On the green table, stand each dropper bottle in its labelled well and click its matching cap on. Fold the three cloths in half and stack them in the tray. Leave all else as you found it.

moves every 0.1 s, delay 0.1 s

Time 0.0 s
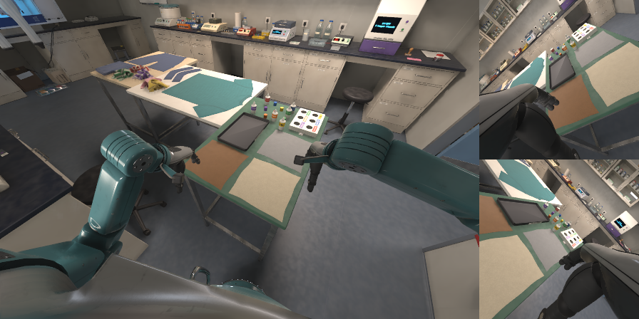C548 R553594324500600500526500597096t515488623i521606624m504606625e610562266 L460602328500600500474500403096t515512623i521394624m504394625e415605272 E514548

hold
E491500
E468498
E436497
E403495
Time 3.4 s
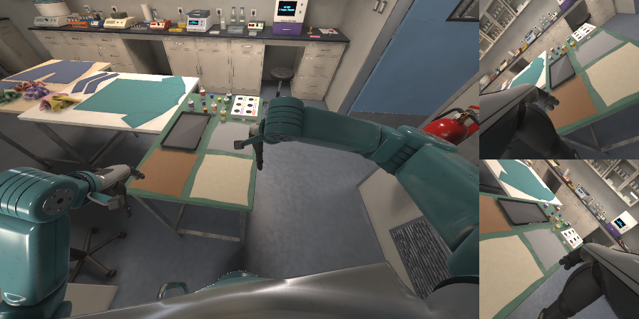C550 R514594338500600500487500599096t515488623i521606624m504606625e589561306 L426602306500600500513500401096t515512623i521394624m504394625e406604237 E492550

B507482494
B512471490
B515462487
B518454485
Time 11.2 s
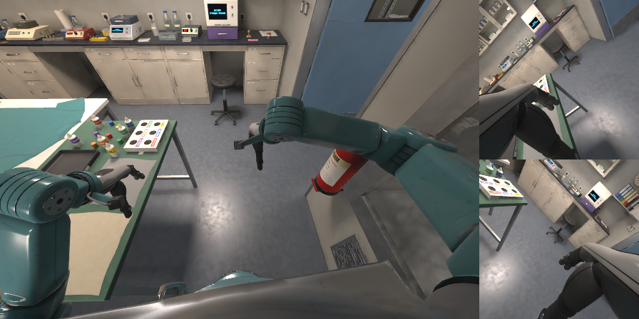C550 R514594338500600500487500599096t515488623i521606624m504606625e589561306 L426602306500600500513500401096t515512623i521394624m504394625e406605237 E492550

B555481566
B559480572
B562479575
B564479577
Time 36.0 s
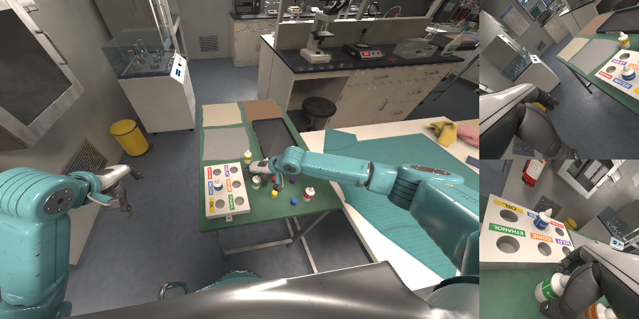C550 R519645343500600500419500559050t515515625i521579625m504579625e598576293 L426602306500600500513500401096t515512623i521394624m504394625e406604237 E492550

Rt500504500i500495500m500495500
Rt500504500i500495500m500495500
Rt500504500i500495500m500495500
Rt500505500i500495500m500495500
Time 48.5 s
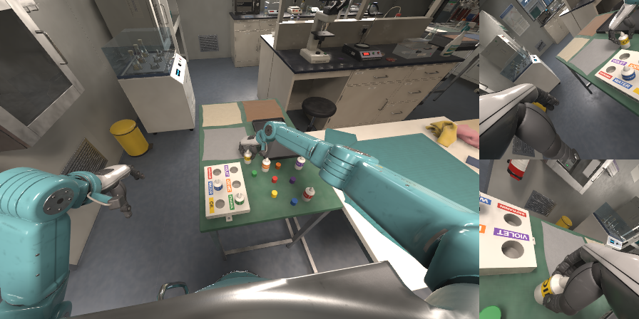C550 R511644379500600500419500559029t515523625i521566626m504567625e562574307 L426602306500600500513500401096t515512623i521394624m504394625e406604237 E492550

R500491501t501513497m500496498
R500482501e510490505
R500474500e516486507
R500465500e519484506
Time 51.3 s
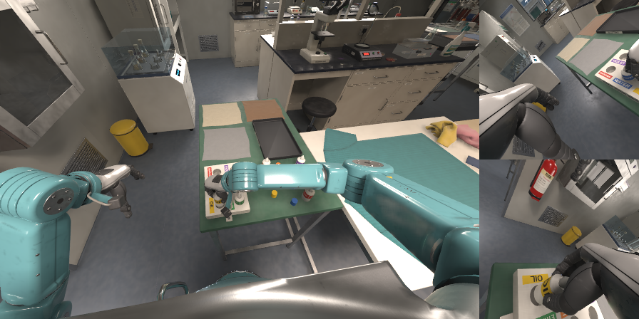C550 R481634319501600500419501558028t516523625i522566626m504566625e574580301 L426602306500600500513500401096t515512623i521394624m504394625e406604237 E492550

Rt500515496
R500500501
hold
hold
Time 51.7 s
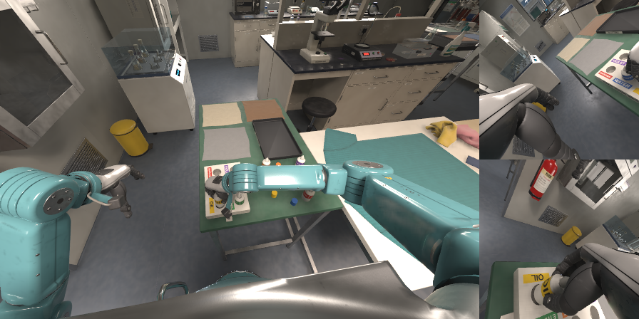C550 R481634319501600500419501558028t515523624i522566626m504566625e574581301 L426602306500600500513500401096t515512623i521394624m504394625e406604237 E492550

R499501500
R499503499501501501500
R499504499
R500505499
R500505501
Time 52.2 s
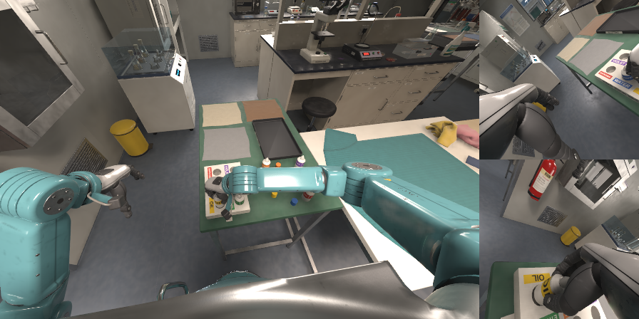C550 R480636319500600501419500559028t515523624i522566626m504566625e573582300 L426602306500600500513500401096t515512623i521394624m504394625e406604237 E492550

R500506500
R500506500e500499501
R500506500
R500505500
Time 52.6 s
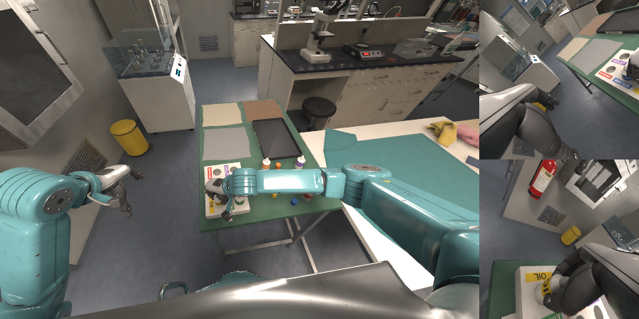C550 R481638319500600501419500559028t515523624i522566626m504566625e573582300 L426602306500600500513500401096t515512623i521394624m504394625e406605237 E492550

R499505500
R500505500
R500506500
R500506500
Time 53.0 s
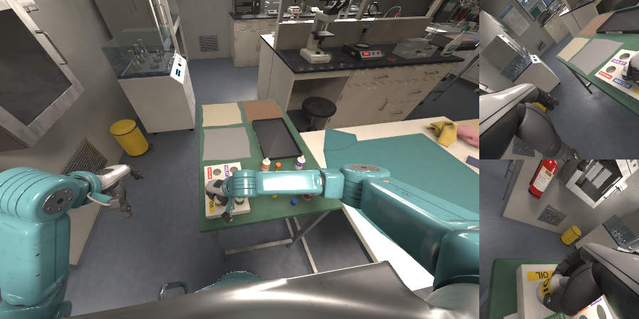C550 R480640319500600500419500559028t515523624i522566626m504566625e573583300 L426602306500600500513500401096t515512623i521394624m504394625e406604237 E492550

R500506500t502514497
R500505500
R500505500
hold
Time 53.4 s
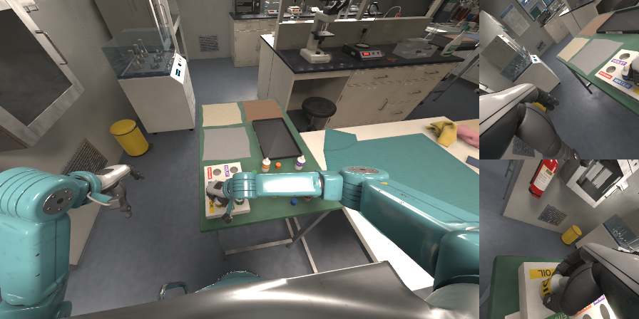C550 R480643319500600501419500559028t516523624i522566626m504566625e573584299 L426602306500600500513500401096t515512623i521394624m504394625e406604237 E492550

R500502499
hold
R500501500
R500500500
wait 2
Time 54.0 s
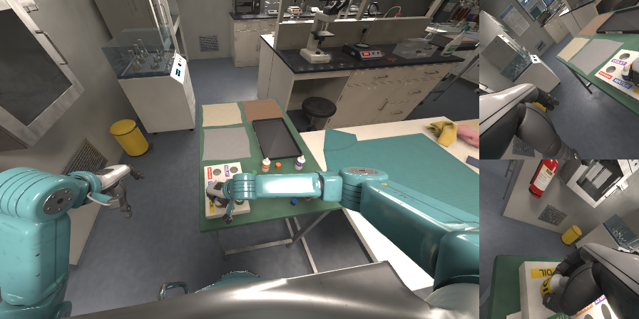C550 R480643319500600501419500559028t516523624i522566625m504566625e573584299 L426602306500600500513500401096t515512623i521394624m504394625e406604237 E492550

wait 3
Rt500509499i499493499m500497499
Rt500502500i500498500m500499500
Rt500499500i500501500m500501500
Rt500499500i500502500m500502500
Rt500499500i500502500m500502500
Rt500498500i500502500m500503500
Rt500494500i500508500m500509500
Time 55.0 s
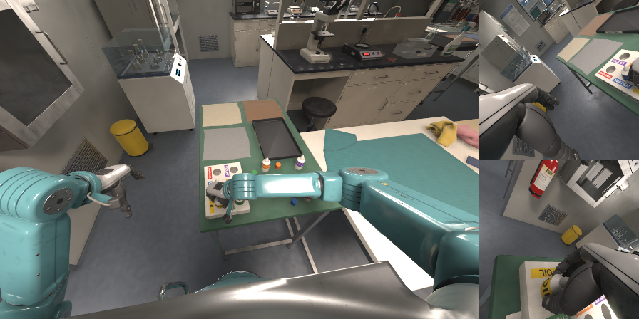C550 R480643319500600501419500559034t515520625i522569626m504568626e573584299 L426602306500600500513500401096t515512623i521394624m504394625e406604237 E492550

Rt500489500i500513500m500513500
Rt500492500m500512500
hold
Rt500499500
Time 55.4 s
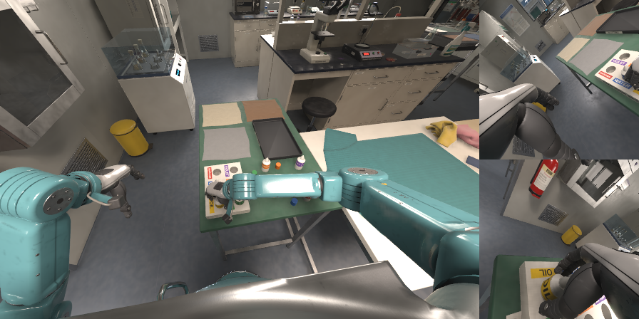C550 R480643319500600501419500559055t515511625i522581626m504582626e573584299 L426602306500600500513500401096t515512623i521394624m504394625e406604237 E492550

hold
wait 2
R500496500i499502500m500501500
R500491500
R500483500
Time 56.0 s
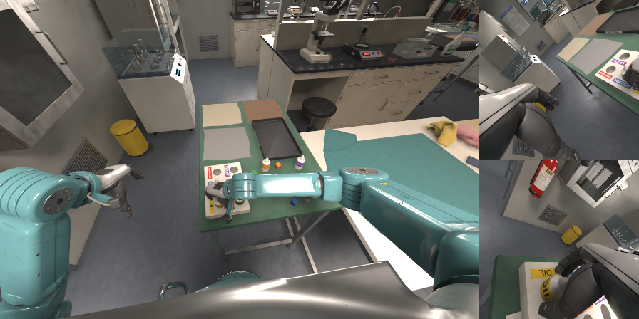C550 R480642319500600501419500559057t515511625i521583626m504583626e573583299 L426602306500600500513500401096t515512623i521394624m504394625e406604237 E492550

R500476500
R501467501
R503463502499500500500
R508468505
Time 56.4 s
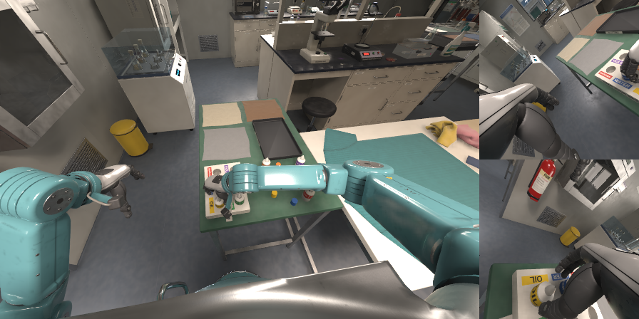C550 R481629319500600500419499559058t515511625i521583626m504583626e574579302 L426602306500600500513500401096t515512623i521394624m504394625e406604237 E492550

R515476508
R525486514e524484502
R533495518e530485498
R536499520e532487495
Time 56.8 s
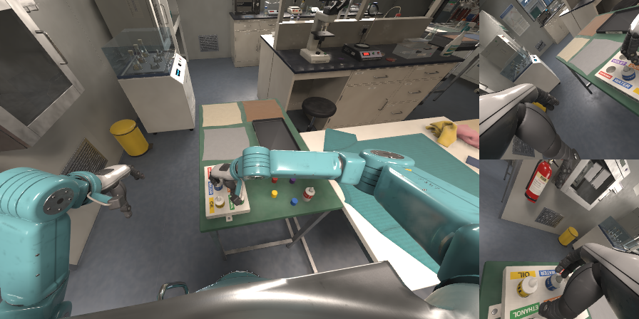C550 R490622325500600500419500559058t515511625i521583626m504583626e583573303 L426602306500600500513500401096t515512623i521394624m504394625e406605237 E492550

R537500520
R537500521
R537500522
R537500521
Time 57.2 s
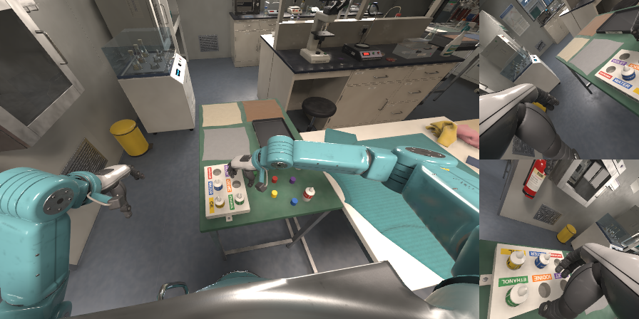C550 R506622333500600500419500559058t515511625i521583626m504583626e596568299 L426602306500600500513500401096t515512623i521394624m504394625e406604237 E492550

R537500521
R537501521
R537501521
R537500520
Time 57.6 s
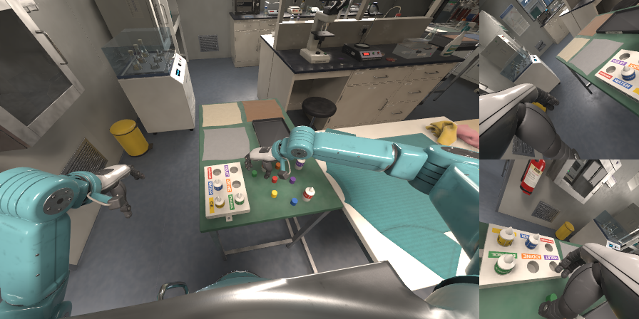C550 R522622342500600500419500559058t515511625i521583626m504583626e605563295 L426602306500600500513500401096t515512623i521394624m504394625e406604237 E492550

R537500520
R537500521e513488493
R537500521
R537500521
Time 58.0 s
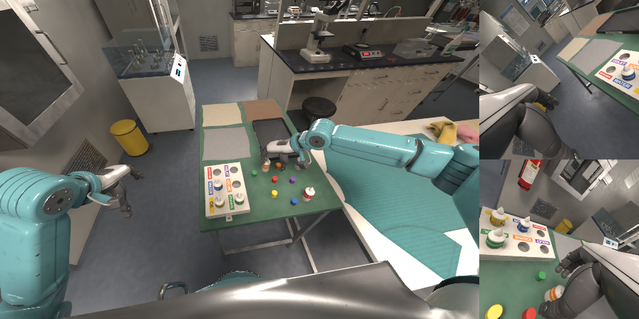C550 R537622350499600500419500559058t515511625i521583626m504583626e611559291 L426602306500600500513500401096t515512623i521394624m504394625e406605237 E492550

R537501521
R537501521
R537500521
R537500520
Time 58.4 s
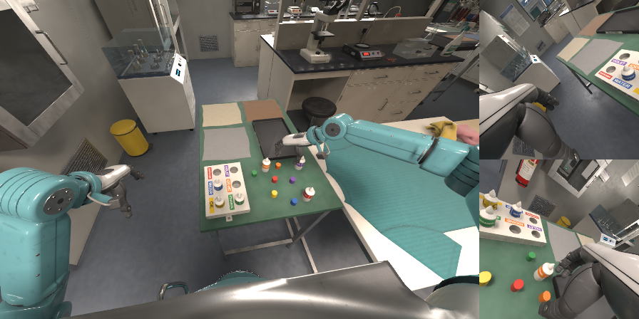C550 R553623359499600500419500559058t515511625i521583626m504583626e613558289 L426602306500600500513500401096t515512623i521394624m504394625e406604237 E492550

R537501520
R536502520
R534504519
R527512515
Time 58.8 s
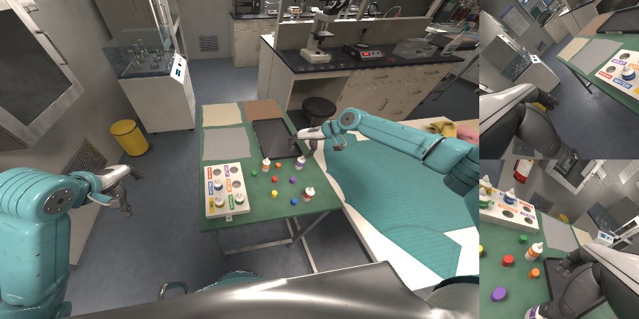C550 R568623367499600500419500559058t515511625i521583626m504583626e613559290 L426602306500600500513500401096t515512623i521394624m504394625e406604237 E492550

R519521511
R509531506
R503537502e487515505
R500536500e487514504
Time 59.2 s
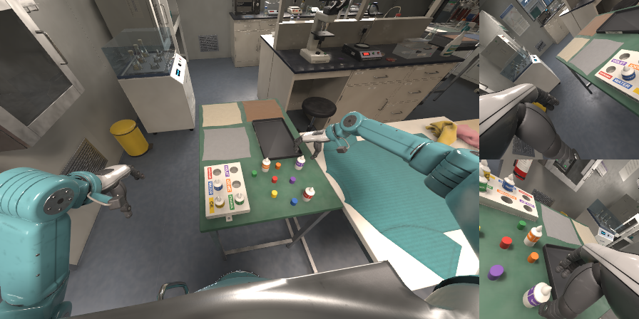C550 R573635370499600499419500559058t515511625i521583626m504583626e608565292 L426602306500600500513500401096t515512623i521394624m504394625e406605237 E492550

R500530500
R500521500
R500513500
hold
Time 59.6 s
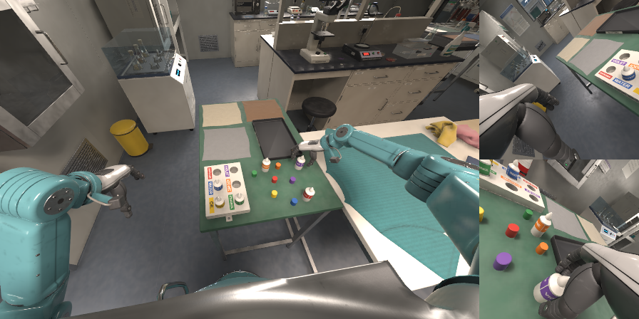C550 R573645370500600500419500559058t515511625i521583626m504583626e603569293 L426602306500600500513500401096t515512623i521394624m504394625e406605237 E492550

R500502500
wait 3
Rt500504500i500497500m500495500
hold
Rt500504500i500496500m500494500
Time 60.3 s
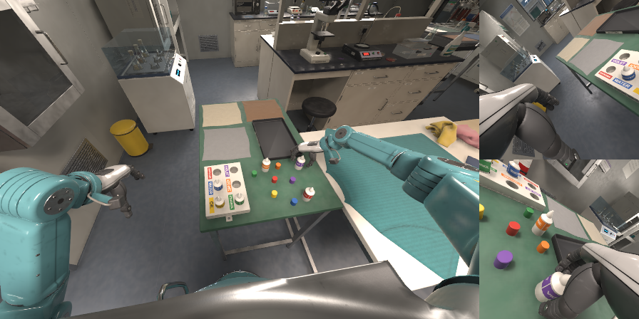C550 R573645370500600500419500559053t515513625i521581626m504580626e603570293 L426602306500600500513500401096t515512623i521394624m504394625e406605237 E492550

Rt500504500i500495500m500494500
Rt500504500i500494500m500494500
Rt500504500i500494500m500494500
Rt500505500i500493500m500494500
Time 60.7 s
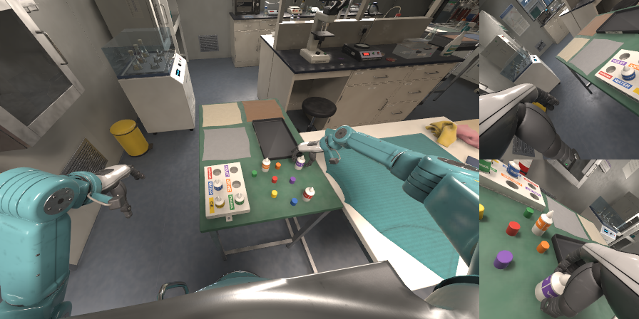C550 R573645370500600500419500559042t515517625i521575626m504573626e603570293 L426602306500600500513500401096t515512623i521394624m504394625e406605237 E492550

Rt500505500i500493500m500494500
Rt500505500i500493500m500494500
Rt500505499i500492499m500494499
Rt500501499i500498499m500497499
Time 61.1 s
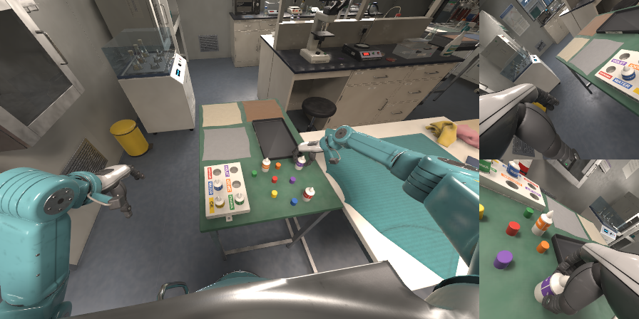C550 R573645370500600500419500559031t515521625i521568626m504566626e603570293 L426602306500600500513500401096t515512623i521394624m504394625e406605237 E492550

Rt500507499i500495499
Rt501513498i500493498m501498499
Rt501516497i500490498m501497499
Rm500496499
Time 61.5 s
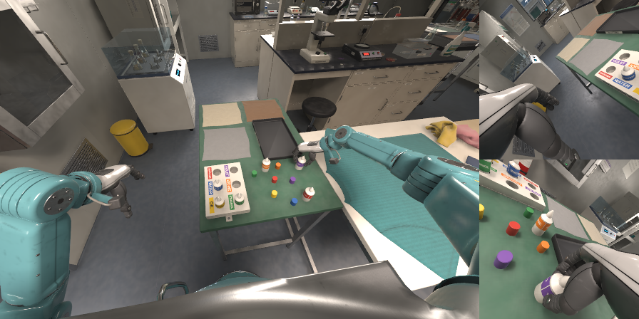C550 R573645370500600500419500559029t515523625i521567626m504566625e603570293 L426602306500600500513500401096t515512623i521394624m504394625e406605237 E492550

Ri499489497m500495498
Rt501514497
Rt501510498i499492498m500496499
hold
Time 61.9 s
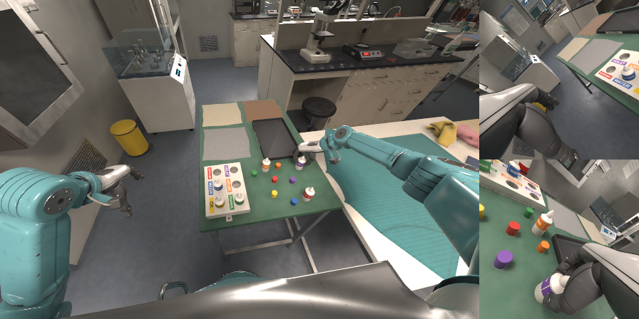C550 R573645370500600500419500559029t515523625i521567626m504566625e603570293 L426602306500600500513500401096t515512623i521394624m504394625e406605237 E492550

R500499500t501511498
R500496500
R500491500
R500484500
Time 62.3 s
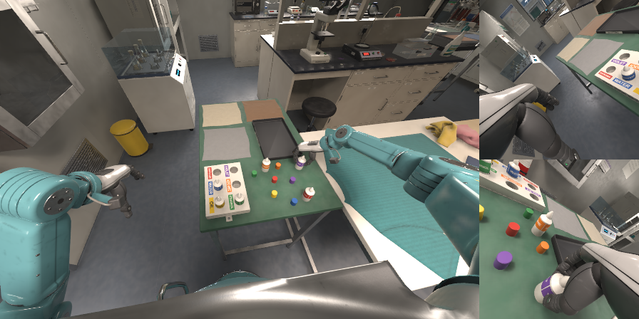C550 R573644370500600500419500559029t515522625i521567626m504566625e604569293 L426602306500600500513500401096t515512623i521394624m504394625e406605237 E492550

R500476500
R500467500
R500461500
R499458500t502513498i500491498
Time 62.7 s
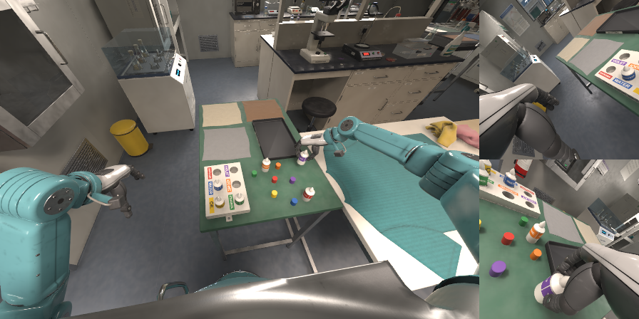C550 R573631370500600500419500559029t515522625i521567626m504566625e609563291 L426602306500600500513500401096t515512623i521394624m504394625e406605237 E492550

R496460499t502515497i500490498e511480499
R487467498i500490497m501496498e507483500
R477477497e502489502
R467488496e497495505
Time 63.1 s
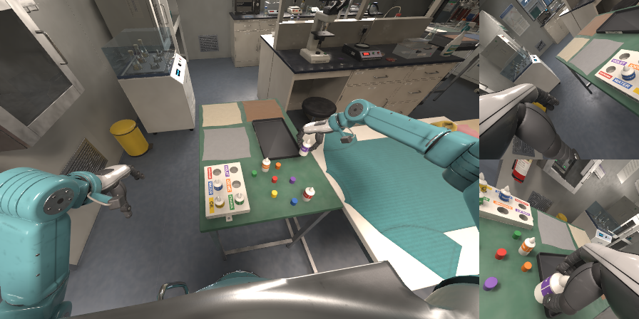C550 R568617369500600500419500559028t515523625i522567626m504566625e612556291 L426602306500600500513500401096t515512623i521394624m504394625e406604237 E492550

R460495495
R456499494
R454499495
R454500494
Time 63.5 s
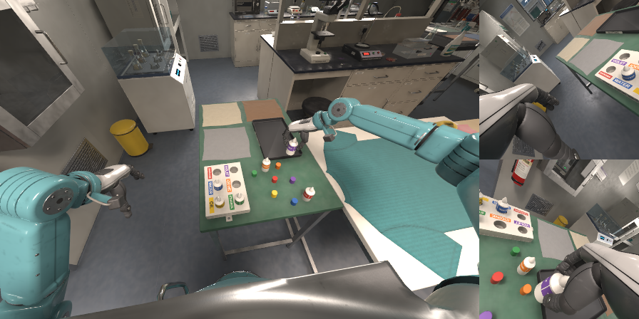C550 R550615367500600500419500559028t515523625i522567626m504566625e608556295 L426602306500600500513500401096t515512623i521394624m504394625e406604237 E492550

R454500494
R455500495
R455500495e479500515
R455500494e477499515
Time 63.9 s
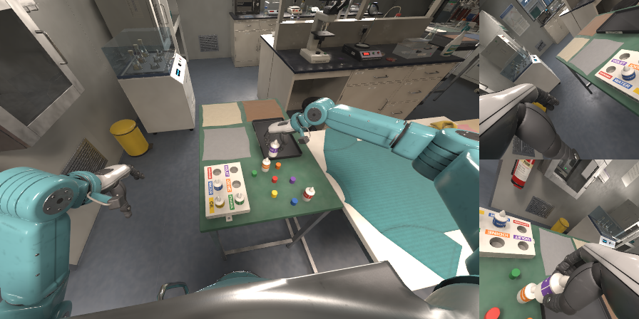C550 R531616365500600500419500559028t515523625i522567626m504566625e601557301 L426602306500600500513500401096t515512623i521394624m504394625e406604237 E492550

R455500494
R455500494
R455500494
R455500494
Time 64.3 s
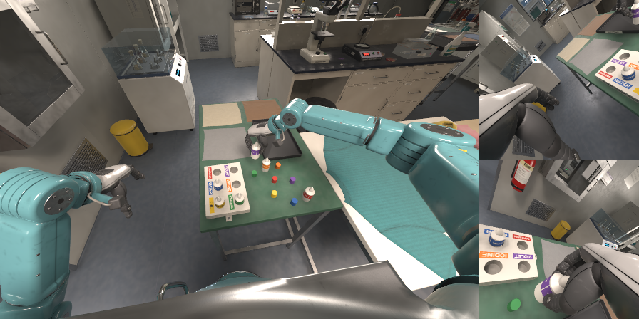C550 R512616363500600500419500559028t515523625i522567626m504566625e589558307 L426602306500600500513500401096t515512623i521394624m504394625e406605237 E492550

R456501495
R462507495
R471515496
R482525497e482510502
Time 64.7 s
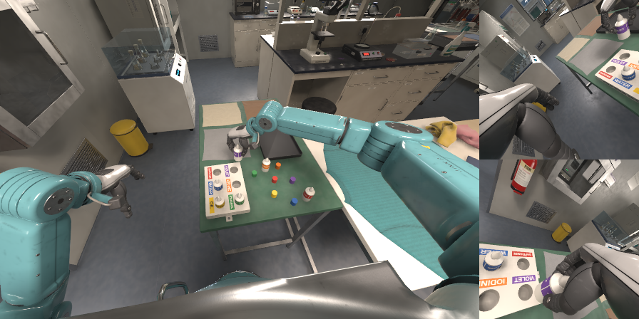C550 R496619361500600499419500559028t515523625i522567626m504566625e578561310 L426602306500600500513500401096t515512623i521394624m504394625e406605237 E492550

R491532499
R497533500t503515496m500496499
R499528500
R500519499
